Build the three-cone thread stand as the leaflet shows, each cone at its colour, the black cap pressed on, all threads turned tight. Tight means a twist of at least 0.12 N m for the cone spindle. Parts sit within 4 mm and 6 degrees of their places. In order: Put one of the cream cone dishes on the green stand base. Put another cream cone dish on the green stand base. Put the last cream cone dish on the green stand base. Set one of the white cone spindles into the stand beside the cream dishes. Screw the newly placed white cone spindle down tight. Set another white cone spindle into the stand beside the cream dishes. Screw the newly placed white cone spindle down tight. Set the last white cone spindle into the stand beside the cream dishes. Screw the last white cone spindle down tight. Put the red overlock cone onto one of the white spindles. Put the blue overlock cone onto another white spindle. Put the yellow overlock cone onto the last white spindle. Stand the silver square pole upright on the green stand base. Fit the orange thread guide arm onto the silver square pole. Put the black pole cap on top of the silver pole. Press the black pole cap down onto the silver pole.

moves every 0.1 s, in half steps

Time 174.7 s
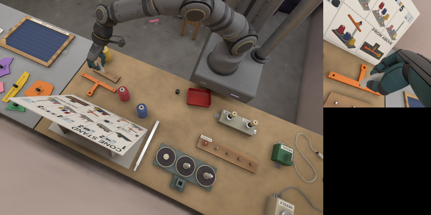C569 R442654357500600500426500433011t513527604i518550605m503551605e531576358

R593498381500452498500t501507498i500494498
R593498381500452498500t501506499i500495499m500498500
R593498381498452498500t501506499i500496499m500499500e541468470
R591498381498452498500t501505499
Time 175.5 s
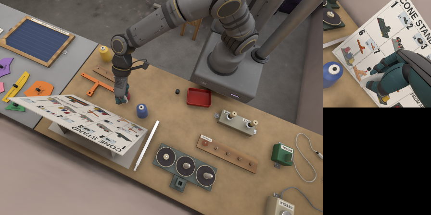C569 R474653316500600501473500404013t512526604i518550606m504551605e544566350

R591498383500452498500t501502500
R591498383500452498500t501505499
R591498383500454498500t501507499i499496499
R591496383498454500500t501507498
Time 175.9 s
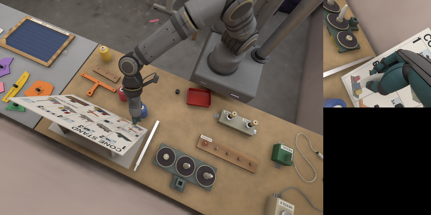C569 R488653297500600501499501400013t513526604i518551605m504551605e548565345

R591496383498454500500
R591498383498452500500t500504499i500496499
R591502383500452498500
R590512387500454498500
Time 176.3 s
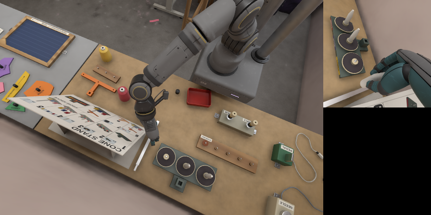C569 R503652278500600501526500403012t513526604i518551606m504552605e550567339

R579538400500460500500i500497499
R565564418500468500500e492546445
R544578446498478500500e487548452
R523574470
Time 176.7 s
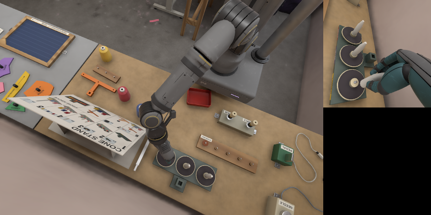C569 R514661264500600501544501410012t513526604i518551605m504552605e549573331

R509550489
hold
R500508500500500500500
R500502500
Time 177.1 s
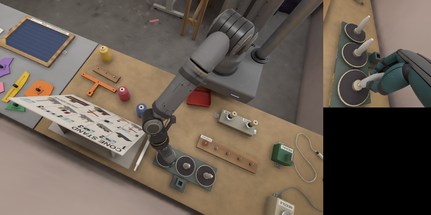C569 R515667262500600500546500411012t513526604i518551605m504552605e548577329

hold
hold
R500502502
R502506504498500498500
R502510504
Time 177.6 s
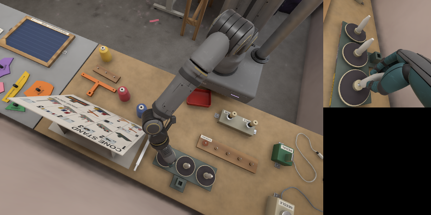C569 R516667262501600500546500411012t513526604i518551605m504552605e547577329

R500510502
R500510502
R498512500
R500512500
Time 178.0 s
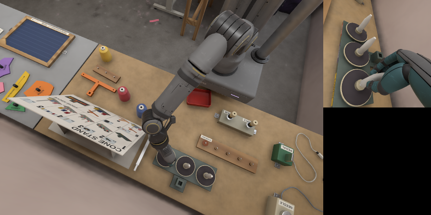C569 R516669263501600500546499411012t513526604i518551605m504552605e547578329

R500512500
R500508500
hold
R500502500
hold
